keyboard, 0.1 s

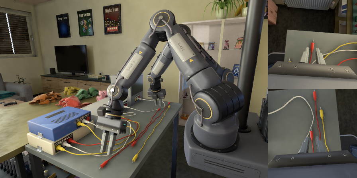R 162 365 1034, 19 91 36, 88 0 -47, 21. L -110 366 525, -19 91 -36, -87 1 49, 21. Base. Camera 1180, 0 24 97, 100 2 0

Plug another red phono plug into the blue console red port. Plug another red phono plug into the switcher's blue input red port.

R> d2 f9 w2 L> a2 f9 s3 e1
